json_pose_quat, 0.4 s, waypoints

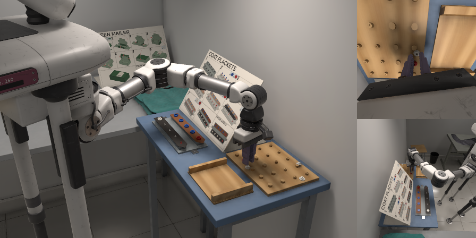R 655 -319 44, 0 -1 -100, -99 11 0, 16. Camera -254 -898 741, 63 63 -46, 70 -71 -1
{"arm": {"position": [0.655, -0.319, 0.044], "rotation": [0.006, 0.667, -0.745, 0.004], "gripper": 0.016}}

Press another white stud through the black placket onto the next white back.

{"arm": {"position": [0.655, -0.319, 0.028]}}
